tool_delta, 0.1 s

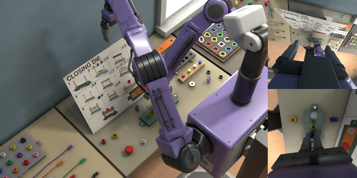R 69 1448 940, -9 98 -15, -85 0 52, 14. L -87 1059 1025, 0 100 0, 72 0 69, 94. Base. Camera 1496, -2 81 58, 100 2 0

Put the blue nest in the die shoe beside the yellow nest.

R500500502500500500486 L500500500 B500500500
